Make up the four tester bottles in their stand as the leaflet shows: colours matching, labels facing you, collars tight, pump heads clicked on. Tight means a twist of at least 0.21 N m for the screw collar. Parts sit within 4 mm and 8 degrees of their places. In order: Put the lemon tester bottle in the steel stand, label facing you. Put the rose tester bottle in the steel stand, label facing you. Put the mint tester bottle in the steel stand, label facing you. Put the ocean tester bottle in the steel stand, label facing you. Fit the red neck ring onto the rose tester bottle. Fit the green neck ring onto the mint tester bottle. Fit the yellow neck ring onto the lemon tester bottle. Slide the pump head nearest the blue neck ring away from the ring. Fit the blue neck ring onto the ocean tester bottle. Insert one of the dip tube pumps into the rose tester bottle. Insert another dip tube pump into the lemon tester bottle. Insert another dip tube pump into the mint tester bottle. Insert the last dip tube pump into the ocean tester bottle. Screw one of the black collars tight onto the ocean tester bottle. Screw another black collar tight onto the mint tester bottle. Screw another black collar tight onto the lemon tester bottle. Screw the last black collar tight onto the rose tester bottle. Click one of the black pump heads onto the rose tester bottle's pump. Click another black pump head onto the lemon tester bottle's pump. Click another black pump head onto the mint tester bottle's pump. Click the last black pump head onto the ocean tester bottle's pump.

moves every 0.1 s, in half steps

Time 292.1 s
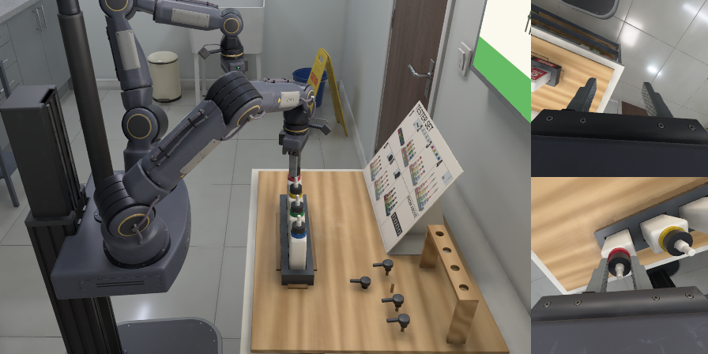C533 R517689554500600500460500408032e480604490 L471657612500600500468500595067e395583604

R498500498500622500500
R498500498500622500500
R500500498502620500500
R500500498502622500500
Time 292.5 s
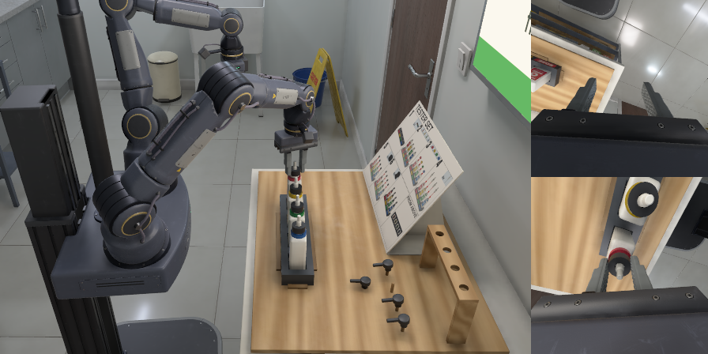C533 R517689554500600500404500473032e475601494 L471657612500600500468500595067e395583604

R498500498500620500500
R498500500500622500500
R500500500500620500500
R500500498500620500500
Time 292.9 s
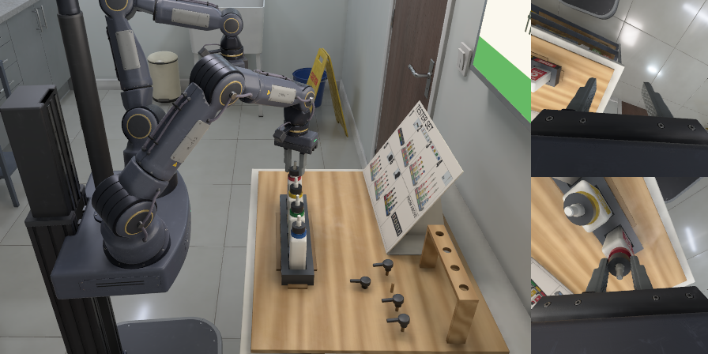C533 R517689554500600500417500557032e470599499 L471657612500600500468500595067e395583604

R500500498500622498500
R498500498500624498500
R498500498500620498500e470494533
R500500498502620500500
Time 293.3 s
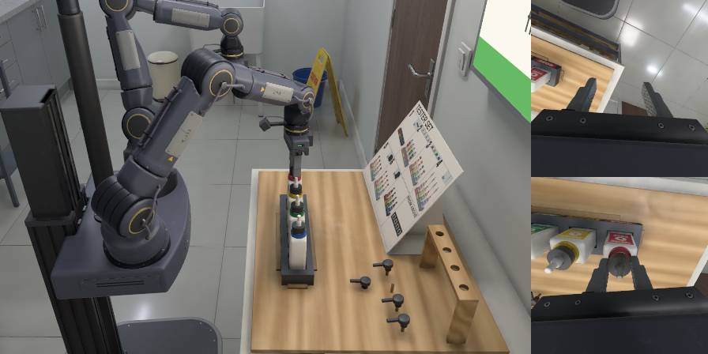C533 R517689554500600500493500600032e465597505 L471657612500600500468500595067e395583604

R500500498500618500500
R500500498500620500500
R498500498500622498500
R497500497500620498500
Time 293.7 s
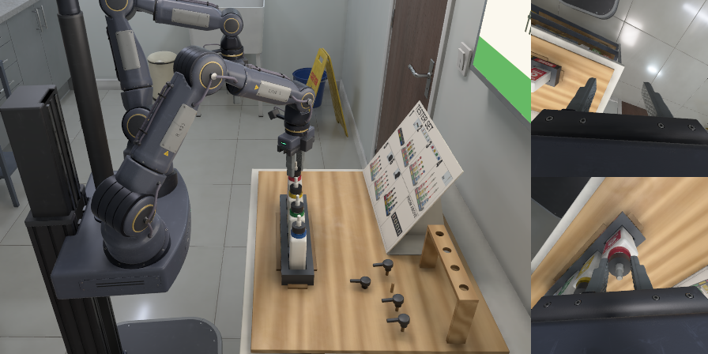C533 R517689554500600500571500570032e460597512 L471657612500600500468500595067e395583604

R499500496500624498500
R500500498500618500500
R500500498500596500500
R498500498500572498500
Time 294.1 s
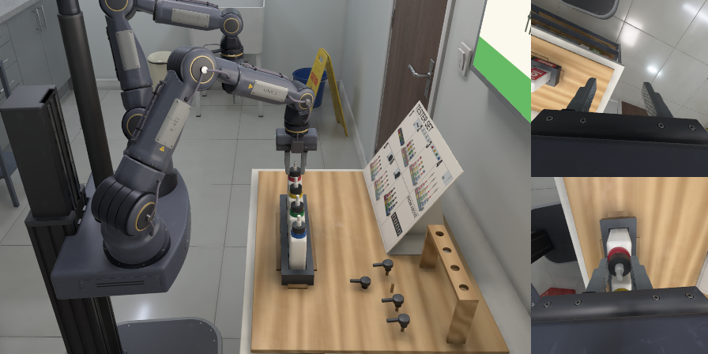C533 R517689554500600500600500495032e455599518 L471657612500600500468500595067e395583604

R498500498502538498500
hold
hold
R500500498500500500500
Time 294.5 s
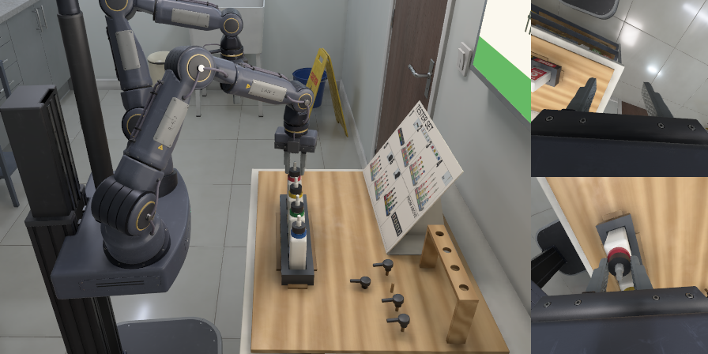C533 R517689554500600500598500478032e454599519 L471657612500600500468500595067e395583604

hold
hold
R498500498502500500511
hold
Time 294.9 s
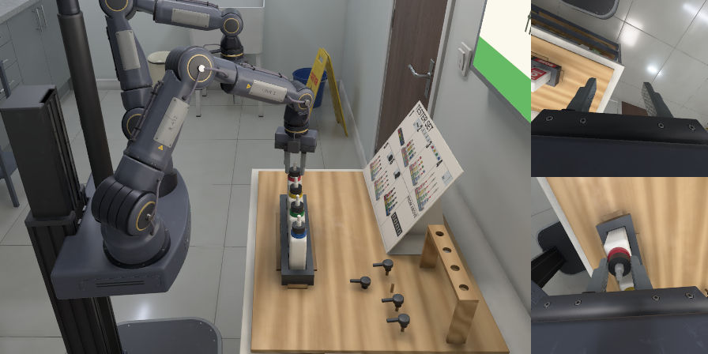C533 R517689554500600500598500478032e454599519 L471657612500600500468500595067e395583604

hold
hold
hold
R499498496
